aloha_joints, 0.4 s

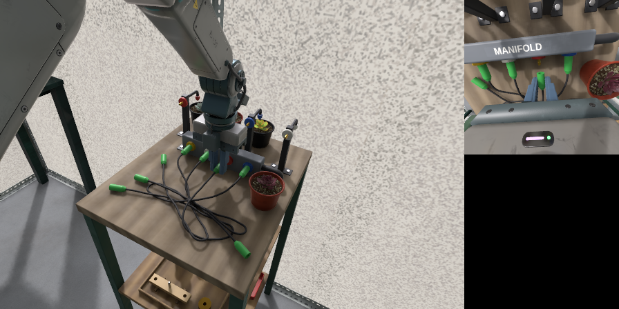R joints 6 48 -4 88 4 44 4, 633 -89 49, 0 0 -100, -26 -96 0, 14. Torso joints 541. Camera 136 -206 477, 78 14 -61, 22 -97 6
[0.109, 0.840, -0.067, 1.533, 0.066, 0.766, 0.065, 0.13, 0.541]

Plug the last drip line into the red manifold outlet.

[0.109, 0.863, -0.066, 1.519, 0.068, 0.758, 0.066, 0.00, 0.541]
